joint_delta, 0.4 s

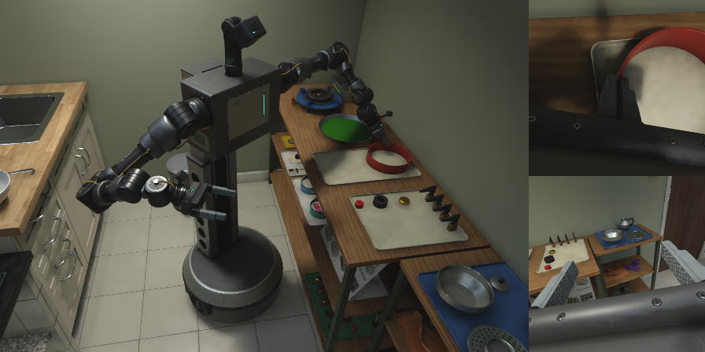R joints -29 52 49 142 -39 3 -108, 413 -364 328, 83 56 -7, 56 -82 14, 110. L joints 49 95 -89 102 -17 -28 -60, 403 710 51, 53 37 -77, 57 -82 0, 4. Torso joints 758. Base. Camera 1031 -878 1061, -53 58 -62, 72 69 2

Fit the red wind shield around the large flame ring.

R498499503500500502500500 L517575524574436476565496
